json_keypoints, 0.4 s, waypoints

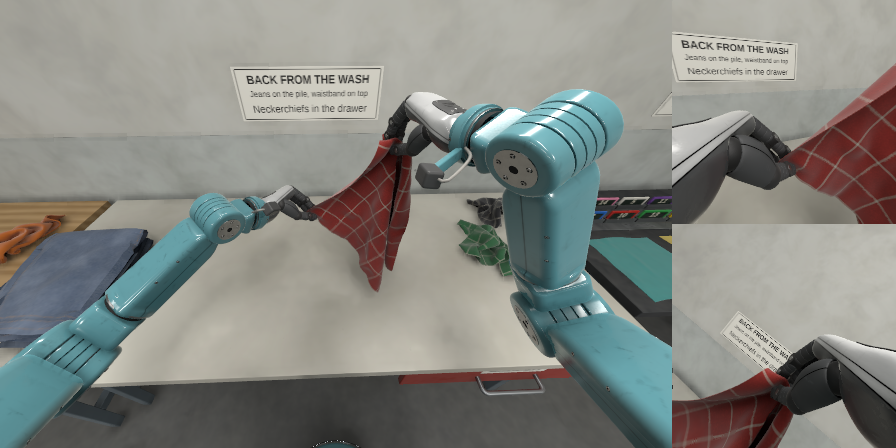R 512 -101 1278, 58 25 -77, 76 17 63, 0, tips 17 44 122, 23 57 125, 5 53 123. L 560 56 1084, 16 -71 -69, -98 -3 -19, 0, tips 14 -45 122, 21 -55 126, 3 -47 124. Base. Head 0 42. Camera 127 0 1448, 74 0 -67, 0 -100 0
{"right": {"points": [442.2, -131.9, 1370.7, 504.3, -103.0, 1271.6, 519.5, -99.5, 1284.2], "thumb": [16.7, 44.5, 122.3], "index": [23.0, 56.6, 125.2], "middle": [4.6, 53.1, 122.9]}, "left": {"points": [541.6, 140.7, 1167.1, 550.6, 55.5, 1082.4, 570.2, 56.0, 1086.3], "thumb": [14.4, -45.2, 122.5], "index": [20.7, -54.6, 125.9], "middle": [3.3, -46.7, 123.6]}, "base": [0.0, 0.0, 0.000], "head": [0.000, 0.736]}

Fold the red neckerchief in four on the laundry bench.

{"right": {"points": [458.7, -146.2, 1350.9, 511.3, -112.5, 1248.0, 527.2, -108.3, 1259.4], "thumb": [18.6, 66.3, 110.9], "index": [19.9, 38.1, 117.0], "middle": [4.9, 49.7, 121.4]}, "left": {"points": [526.1, 169.2, 1206.1, 543.9, 99.7, 1109.4, 563.1, 100.0, 1114.8], "thumb": [18.7, -68.9, 110.4], "index": [19.8, -33.8, 116.1], "middle": [4.5, -41.0, 120.4]}, "base": [0.1, 0.2, 0.000], "head": [0.000, 0.738]}
